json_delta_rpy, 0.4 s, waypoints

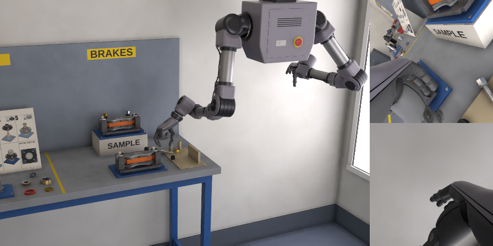R 418 -401 1178, 42 -11 -90, 87 -22 43, 96, tips 15 -12 123, 26 105 124, 5 106 125, -16 106 122, -40 102 103. L 272 435 941, -16 3 -99, -25 -97 1, 37, tips 15 -21 124, 23 -73 125, 5 -73 125, -11 -40 66, -27 -38 59. Base. Camera -1845 1240 1783, 87 -38 -31, -39 -92 1

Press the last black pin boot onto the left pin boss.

{"right": {"position": {"x": 0.1, "y": 0.6, "z": -0.2}, "rotation": {"roll": 0.1, "pitch": 0.0, "yaw": 0.1}, "thumb": {"thumb_x": 0.0, "thumb_y": 0.1, "thumb_z": 0.0}}, "left": {"position": {"x": 1.4, "y": -42.8, "z": -15.9}, "rotation": {"roll": 1.3, "pitch": 3.6, "yaw": 0.0}, "thumb": {"thumb_x": 0.0, "thumb_y": 0.5, "thumb_z": 0.2}, "index": {"index_x": -0.3, "index_y": -0.4, "index_z": -0.2}, "ring": {"ring_x": -0.1, "ring_y": -0.1, "ring_z": -0.5}, "little": {"little_x": -0.3, "little_y": 0.1, "little_z": 0.1}}, "base": {"forward": 0.0, "left": 0.1, "turn_left": 0.0}}
